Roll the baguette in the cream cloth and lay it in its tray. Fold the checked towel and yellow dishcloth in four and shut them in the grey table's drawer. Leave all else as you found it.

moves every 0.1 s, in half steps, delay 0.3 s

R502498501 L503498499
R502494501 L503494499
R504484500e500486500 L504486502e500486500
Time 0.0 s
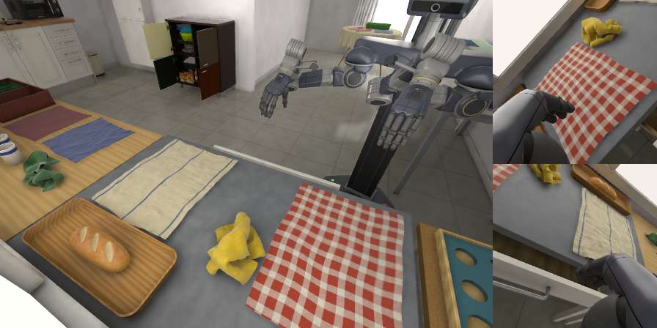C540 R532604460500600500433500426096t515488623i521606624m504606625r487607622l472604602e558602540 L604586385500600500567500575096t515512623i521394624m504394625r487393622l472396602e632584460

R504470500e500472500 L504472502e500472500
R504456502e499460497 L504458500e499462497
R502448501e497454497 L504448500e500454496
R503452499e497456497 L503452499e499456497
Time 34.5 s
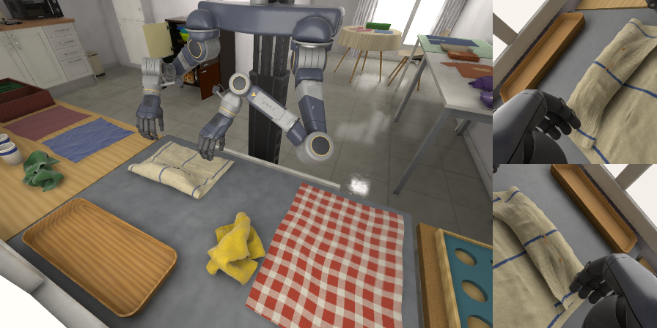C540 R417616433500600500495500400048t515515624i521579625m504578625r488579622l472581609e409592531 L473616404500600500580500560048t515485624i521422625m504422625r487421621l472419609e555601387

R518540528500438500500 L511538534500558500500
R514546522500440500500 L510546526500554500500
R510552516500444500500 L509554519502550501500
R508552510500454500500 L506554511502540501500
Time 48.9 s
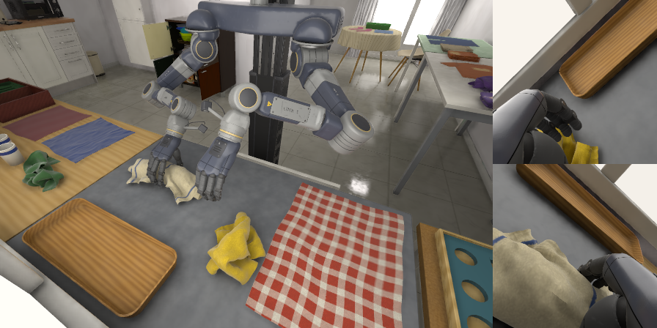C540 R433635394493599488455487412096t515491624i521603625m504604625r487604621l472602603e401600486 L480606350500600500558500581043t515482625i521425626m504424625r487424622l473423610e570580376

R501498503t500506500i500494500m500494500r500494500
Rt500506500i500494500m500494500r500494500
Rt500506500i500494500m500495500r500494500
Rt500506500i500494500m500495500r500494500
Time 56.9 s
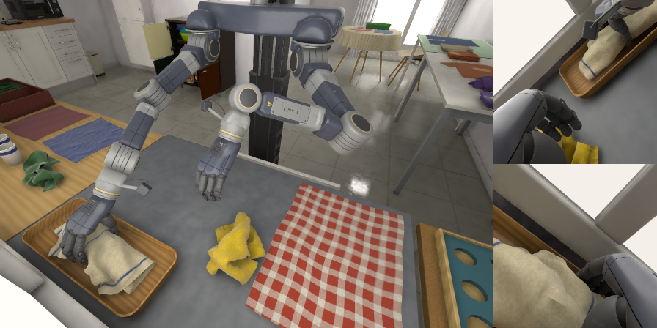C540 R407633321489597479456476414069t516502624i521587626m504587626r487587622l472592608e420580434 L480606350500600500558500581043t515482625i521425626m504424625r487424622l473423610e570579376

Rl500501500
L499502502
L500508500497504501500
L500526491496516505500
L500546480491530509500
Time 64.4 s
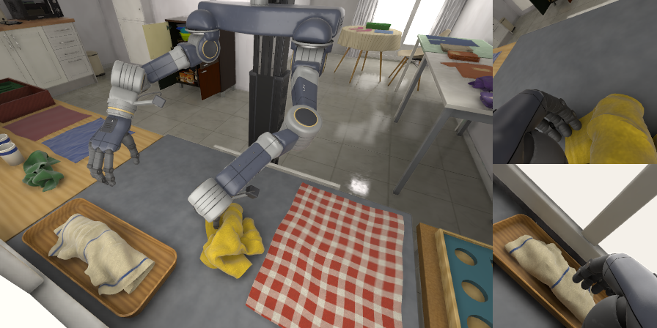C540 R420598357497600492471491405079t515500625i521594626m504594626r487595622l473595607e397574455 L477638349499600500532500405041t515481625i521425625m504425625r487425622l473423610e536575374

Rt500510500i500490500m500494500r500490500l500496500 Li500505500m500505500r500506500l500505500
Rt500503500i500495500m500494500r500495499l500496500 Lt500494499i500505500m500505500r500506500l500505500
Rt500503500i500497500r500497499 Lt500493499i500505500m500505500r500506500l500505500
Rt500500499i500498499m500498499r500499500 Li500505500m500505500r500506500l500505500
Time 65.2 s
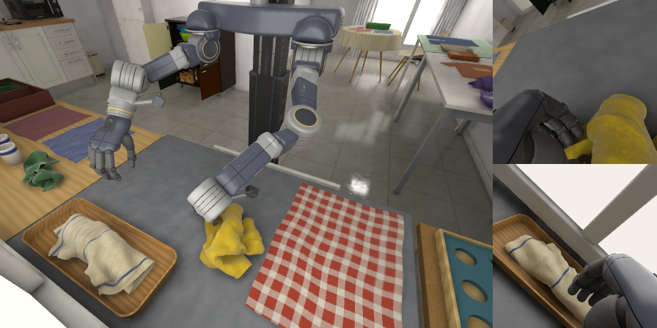C540 R420598357497600492471491405040t515518624i521574626m504574626r487574621l472576609e397574455 L477638349499600500532500405018t515470624i521436625m504438625r487440622l472435609e535575374

Rt500498500 Lt500495500i500504500m500504500r500506500l500505500
Lt500495500i500504500m500504500r500506500l500505500
Lt500494500m500504501l501505500
Lt500493499i500504500m500504500l501505500
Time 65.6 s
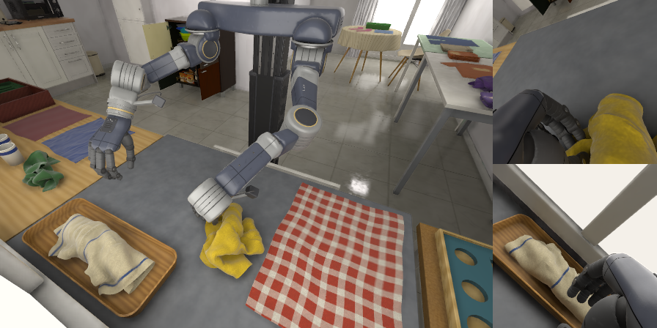C540 R420598357497600492471491405033t515523624i521570625m504572625r487574622l472576609e397574455 L477638349499600500532500405010t515467624i521441625m504443625r487447622l472441609e536575374

Lt500492499i500504500m500505500l500505500
Lt500491499i500504500m500505500l500504500
Lt500497499i500505500m500505500
Li500505500m500500499
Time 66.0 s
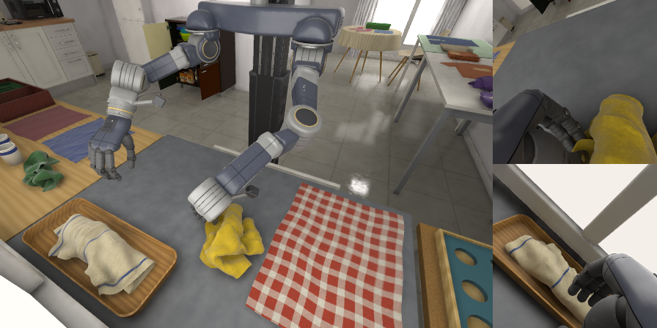C540 R420598357497600492471491405038t515520624i521573625m504573625r487574622l472576609e397574455 L477637349500600499532499405004t515465625i521445625m504448625r487453622l473447609e536575374

Li500506499
L504512500501498498500t501487497m500503499
Lt502479494i499507497m500506498
Lt503473490i498509495m501508497
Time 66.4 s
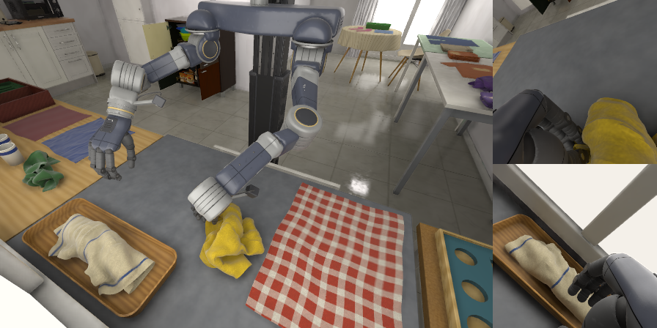C540 R420598357497600492471491405038t515520624i521573625m504573625r487574622l472576609e397574455 L477637349499600499532500405000t514465625i521449626m504451626r487453622l472451609e536575374

hold
Lt503473490i499510496m501508497
hold
hold
hold
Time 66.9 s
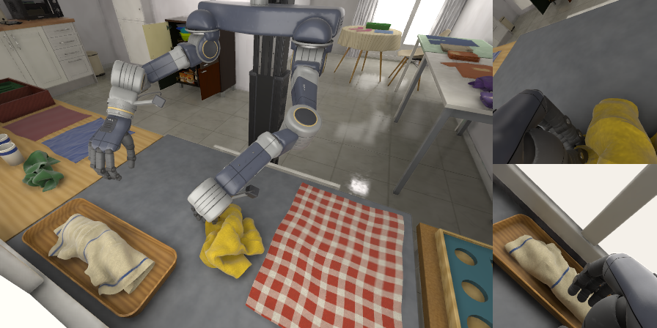C540 R420598357497600492471491405038t515520624i521573625m504573625r487574622l472576609e397574455 L477637349500600500532500405000t514463625i520450625m504450626r487453622l472451609e535575374

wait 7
R502500501
R505500504499500497500
R520498514499498487500
R535494525496496474500
R554490540494494460500 L503510503
R569490551493492448500e502554545 L503506503
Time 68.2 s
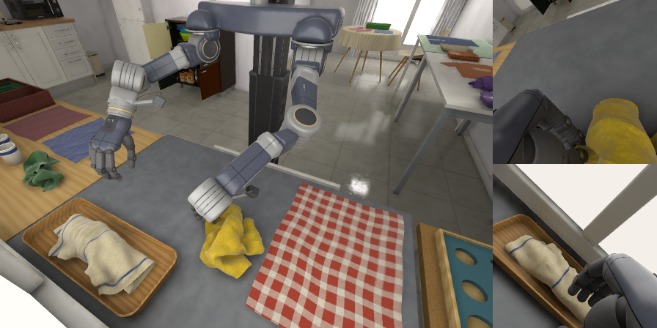C540 R420598358498600491471491405038t515520624i521573625m504573625r487574622l472576609e397575455 L477637349500600500532500405000t514463626i521451625m504450626r487453622l472451609e535575374

R578490555491490441500 L504496502
R579490558492492439500 L504482502t503473490i498511495m501508496
R575490554494492445500 L503456503500494500500
R565492545493492453500 L505432504500488500500
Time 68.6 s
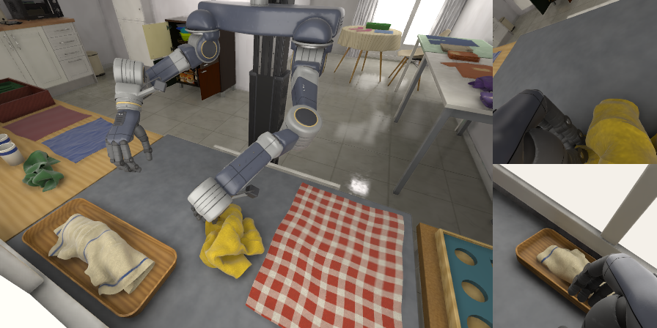C540 R432597365526596488473495404038t515520624i521573625m504573625r487574622l472576609e397583462 L477637349500600500532500405000t514463626i521451625m504451626r487453622l472451609e536575374

R543494531494494469500 L507414503500482500500t504473490e539470487
R523496517498498484500 L509402504500478500500
L508396506500474500500
R503500503501500498500 L508394506500472500500
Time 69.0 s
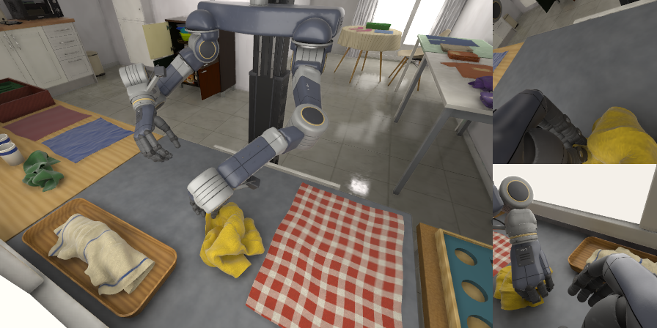C540 R449594376563576485478499403038t515520624i521573625m504573625r487574622l472576609e403599472 L477629349500600500536500407000t513461625i520449626m504450627r487453622l472451609e540573373

L510392507500470500500e538462493
R501500503 L514392508502468501500e539462496
L520394509502464501500e545462498
L526398512500460500500e552464502
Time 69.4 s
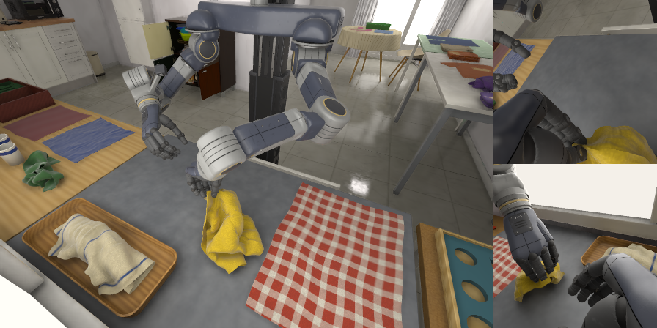C540 R453593378569571485478500402038t515520624i521573625m504573625r487574622l472576609e405602474 L479607350500600500553499415000t513461625i520448626m504450627r487453622l472451609e550566370

L532400517500456500500e559462505
Re496496500 L534400517500452500500
L535404516500454500500
L532412517502458501500
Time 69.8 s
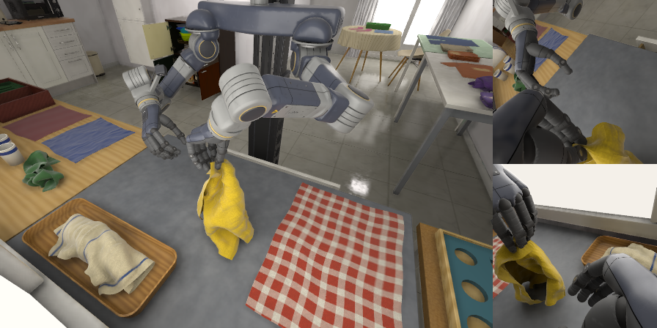C540 R453593378569571485479500402038t515520624i521573625m504573625r487574622l472576609e405602474 L483583351500600500574500433000t513461625i520448626m504450627r487453622l472451609e560557369

L523434513502468501500
L514458508500478500500
L506480505
hold
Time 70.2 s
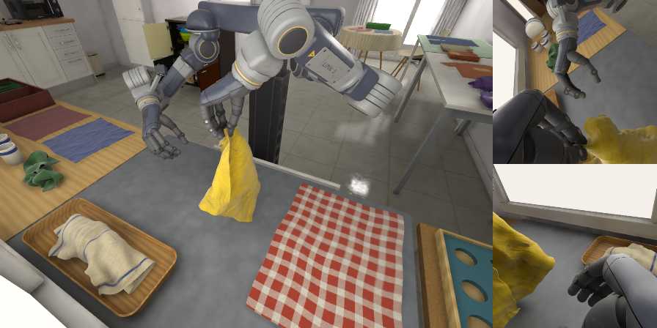C540 R453593378569571485479500402038t515520624i521573625m504573625r487574622l472576609e405602474 L490563355500600500592500461000t513461625i520448626m504450627r487453622l472451609e573548372

hold
hold
hold
hold
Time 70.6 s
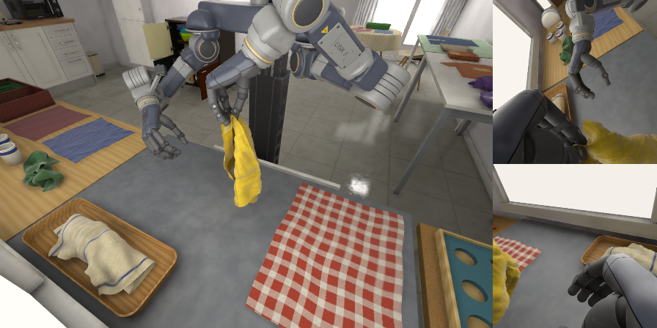C540 R453593378569571485479500402038t515520624i521573625m504573625r487574622l472576609e405602474 L492557356500600500596500471000t513460625i520448626m504450627r487453622l472451609e575546373

R501500503
hold
hold
hold
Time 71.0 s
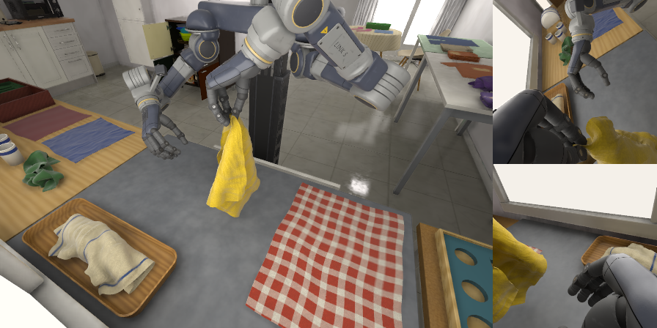C540 R453593378569571485479500402038t515520624i521573625m504573625r487574622l472576609e405602474 L492557356500600500596500470000t513460625i520448626m504450627r487453622l472451609e575546373

hold
hold
hold
hold
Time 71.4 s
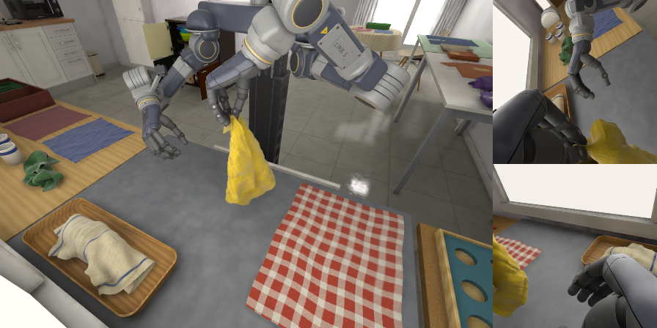C540 R453594378569571485479500402038t515520624i521573625m504573625r487574622l472576609e405602475 L492557356500600500595500470000t513460625i520448626m504450627r487453622l472451609e575546373

hold
hold
hold
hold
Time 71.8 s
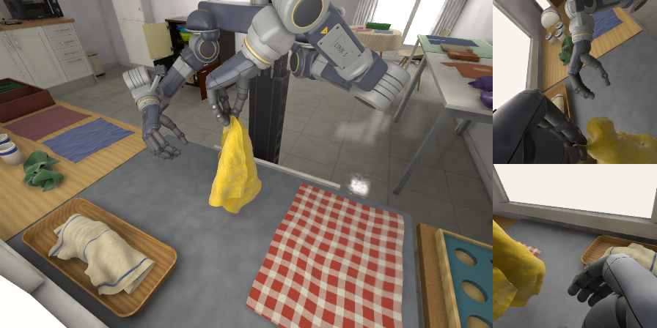C540 R453594378569571485479500402038t515520624i521573625m504573625r487574622l472576609e405602475 L492557356500600500595500470000t513460625i520448626m504450627r487453622l472451609e575546373

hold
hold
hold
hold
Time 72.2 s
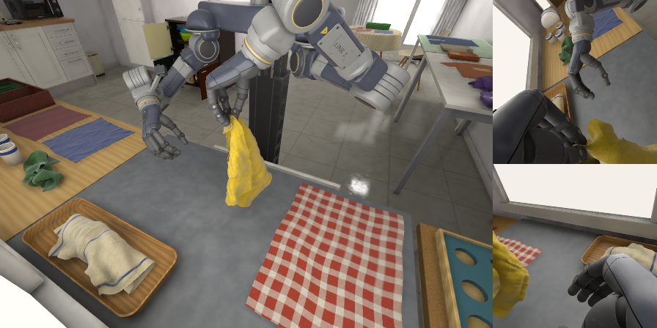C540 R453594378569571485479500402038t515520624i521573625m504573625r487574622l472576609e405602475 L492557356500600500595500470000t513460625i520448626m504450627r487453622l472451609e575546373

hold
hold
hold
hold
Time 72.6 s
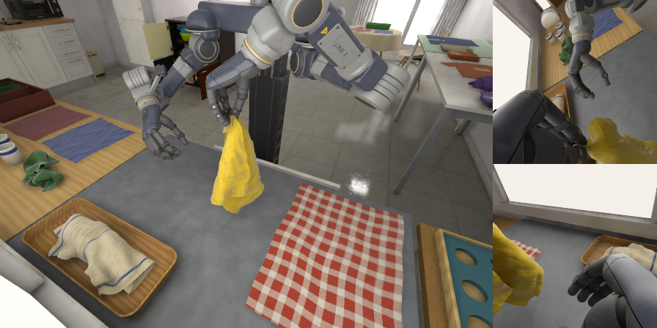C540 R453594378569571485479500402038t515520624i521573625m504573625r487574622l472576609e405602475 L492557356500600500595500470000t513460625i520448626m504450627r487453622l472451609e575546373

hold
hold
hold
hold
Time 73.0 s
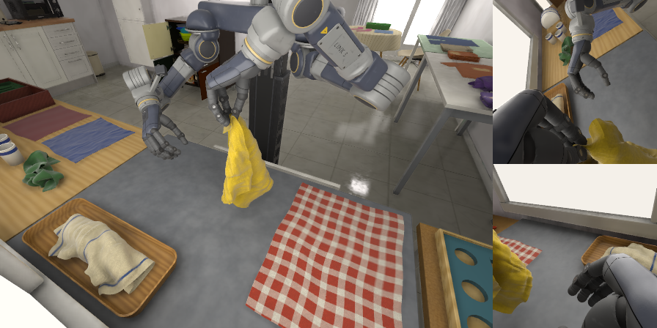C540 R453594378569571485479500402038t515520624i521573625m504573625r487574622l472576609e405602475 L492557356500600500595500470000t513460625i520448626m504450627r487453622l472451609e575546373

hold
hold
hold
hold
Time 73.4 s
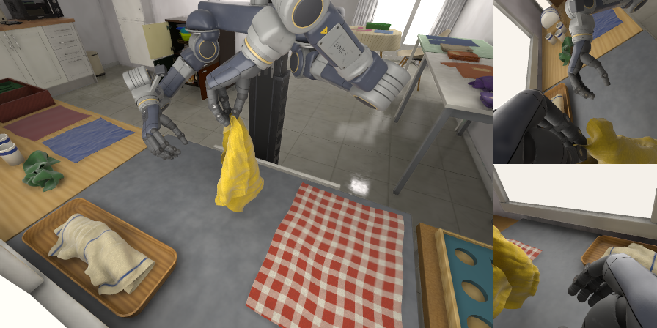C540 R453594378569571485479500402038t515520624i521573625m504573625r487574622l472576609e405602475 L492557356500600500595500470000t513460625i520448626m504450627r487453622l472451609e575546373

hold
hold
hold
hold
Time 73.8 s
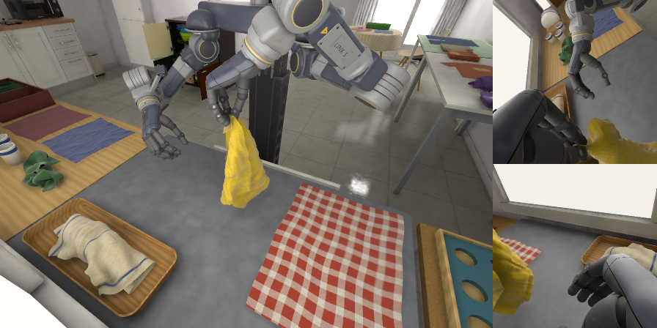C540 R453594378569571485479500402038t515520624i521573625m504573625r487574622l472576609e405602475 L492557356500600500595500470000t513460625i520448626m504450627r487453622l472451609e575546373

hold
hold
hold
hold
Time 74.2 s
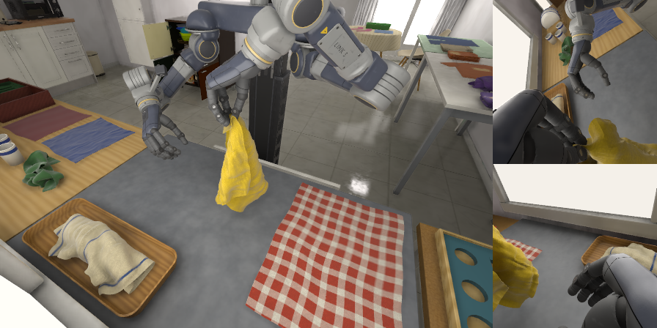C540 R453594378569571485479500402038t515520624i521573625m504573625r487574622l472576609e405602475 L492557356500600500595500470000t513460625i520448626m504450627r487453622l472451609e575546373

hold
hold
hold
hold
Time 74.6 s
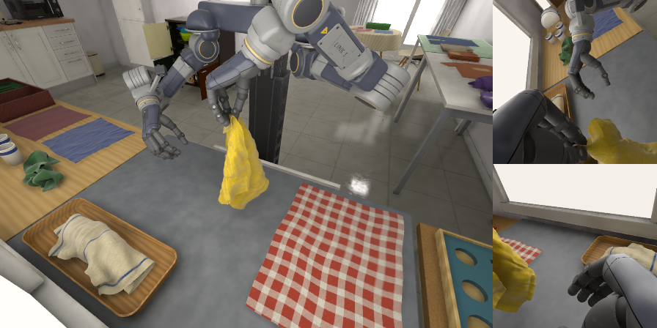C540 R453594378569571485479500402038t515520624i521573625m504573625r487574622l472576609e405602475 L492557356500600500595500470000t513460625i520448626m504450627r487453622l472451609e575546373

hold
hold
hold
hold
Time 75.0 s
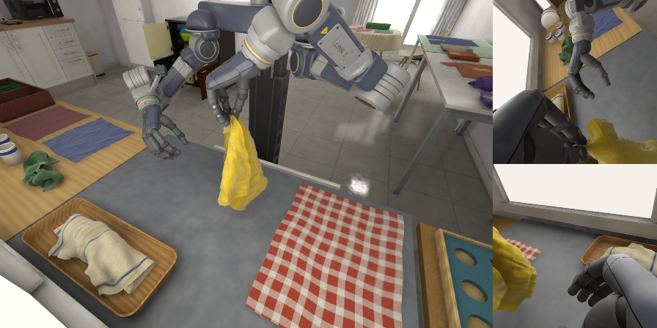C540 R453594378569571485479500402038t515520624i521573625m504573625r487574622l472576609e405602475 L492557356500600500595500470000t513460625i520448626m504450627r487453622l472451609e575546373

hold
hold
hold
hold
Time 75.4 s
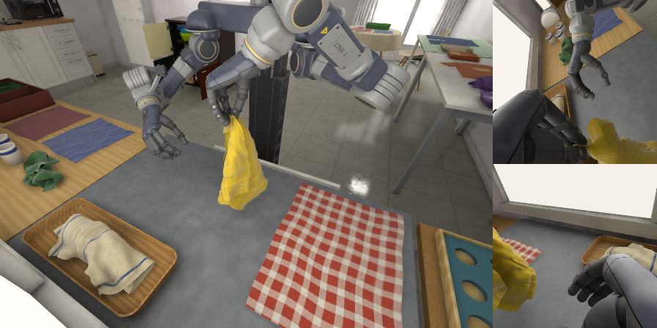C540 R453594378569571485479500402038t515520624i521573625m504573625r487574622l472576609e405602475 L492557356500600500595500470000t513460625i520448626m504450627r487453622l472451609e575546373

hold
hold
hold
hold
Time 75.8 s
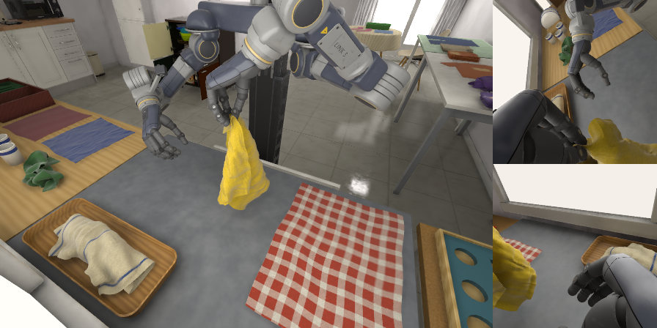C540 R453594378569571485479500402038t515520624i521573625m504573625r487574622l472576609e405602475 L492557356500600500595500470000t513460625i520448626m504450627r487453622l472451609e575546373

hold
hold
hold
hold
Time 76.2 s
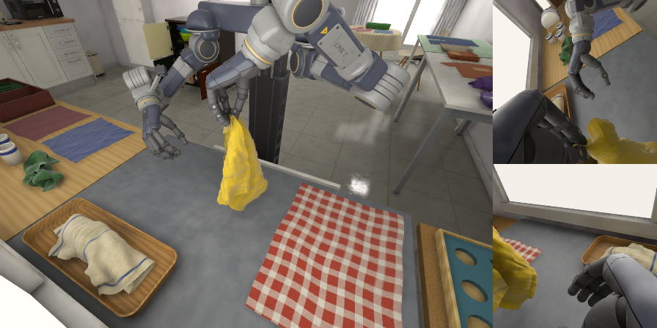C540 R453594378569571485479500402038t515520624i521573625m504573625r487574622l472576609e405602475 L492557356500600500595500470000t513460625i520448626m504450627r487453622l472451609e575546373

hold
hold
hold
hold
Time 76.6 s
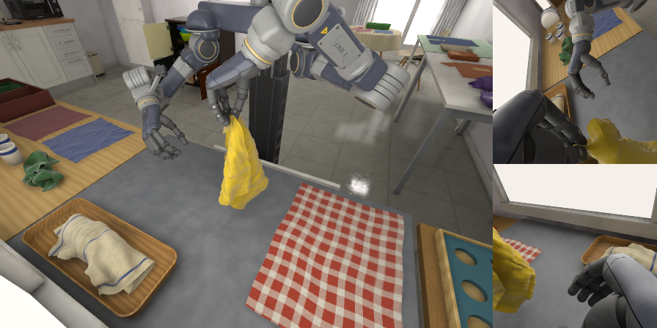C540 R453594378569571485479500402038t515520624i521573625m504573625r487574622l472576609e405602475 L492557356500600500595500470000t513460625i520448626m504450627r487453622l472451609e575546373

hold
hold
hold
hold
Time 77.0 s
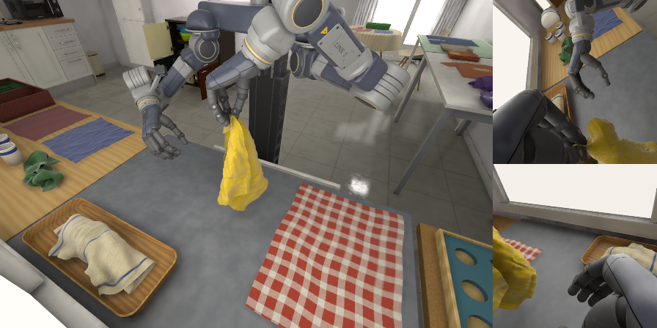C540 R453594378569571485479500402038t515520624i521573625m504573625r487574622l472576609e405602475 L492557356500600500595500470000t513460625i520448626m504450627r487453622l472451609e575546373

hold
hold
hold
R511498494498490499500
